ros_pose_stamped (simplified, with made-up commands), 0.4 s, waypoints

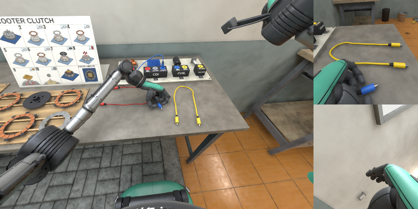R 549 -400 329, 58 -64 -51, 59 -10 80, 96, tips 15 -12 123, 21 106 124, 4 106 125, -13 107 122, -28 104 102. L 463 -62 -3, -51 -16 -85, -31 95 0, 14, tips 17 -27 106, 17 -68 108, 6 -44 74, -10 -40 66, -21 -39 60. Base. Head -6 42. Camera 147 -9 405, 63 -8 -77, -10 -99 2
right_pose: {position: {x: 0.5492, y: -0.3999, z: 0.3288}, orientation: {x: 0.736, y: 0.461, z: 0.087, w: 0.488}}
right_gripper: {position: 0.0960}
right_thumb: {thumb_x: 0.0150, thumb_y: -0.0121, thumb_z: 0.1231}
right_index: {index_x: 0.0211, index_y: 0.1057, index_z: 0.1242}
right_middle: {middle_x: 0.0039, middle_y: 0.1063, middle_z: 0.1253}
right_ring: {ring_x: -0.0125, ring_y: 0.1067, ring_z: 0.1216}
right_little: {little_x: -0.0281, little_y: 0.1044, little_z: 0.1022}
left_pose: {position: {x: 0.4634, y: -0.0620, z: -0.0031}, orientation: {x: 0.151, y: -0.949, z: 0.043, w: 0.275}}
left_gripper: {position: 0.0142}
left_thumb: {thumb_x: 0.0172, thumb_y: -0.0265, thumb_z: 0.1061}
left_index: {index_x: 0.0174, index_y: -0.0678, index_z: 0.1076}
left_middle: {middle_x: 0.0064, middle_y: -0.0436, middle_z: 0.0739}
left_ring: {ring_x: -0.0097, ring_y: -0.0398, ring_z: 0.0660}
left_little: {little_x: -0.0211, little_y: -0.0386, little_z: 0.0598}
base: {forward: 0.0000, left: 0.0000, turn_left: 0.000}
head: {pan: -0.103, tilt: 0.733}

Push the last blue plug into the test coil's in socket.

right_pose: {position: {x: 0.5496, y: -0.3999, z: 0.3287}, orientation: {x: 0.736, y: 0.461, z: 0.087, w: 0.488}}
right_thumb: {thumb_x: 0.0149, thumb_y: -0.0120, thumb_z: 0.1231}
right_index: {index_x: 0.0211, index_y: 0.1056, index_z: 0.1243}
right_ring: {ring_x: -0.0126, ring_y: 0.1067, ring_z: 0.1216}
left_pose: {position: {x: 0.4637, y: -0.0610, z: -0.0054}, orientation: {x: 0.152, y: -0.948, z: 0.042, w: 0.276}}
left_gripper: {position: 0.0067}
left_thumb: {thumb_x: 0.0172, thumb_y: -0.0316, thumb_z: 0.1061}
left_index: {index_x: 0.0180, index_y: -0.0613, index_z: 0.1076}
left_middle: {middle_x: 0.0064, middle_y: -0.0437, middle_z: 0.0736}
left_ring: {ring_x: -0.0098, ring_y: -0.0398, ring_z: 0.0659}
left_little: {little_x: -0.0209, little_y: -0.0386, little_z: 0.0599}
base: {forward: 0.0001, left: 0.0001, turn_left: 0.000}
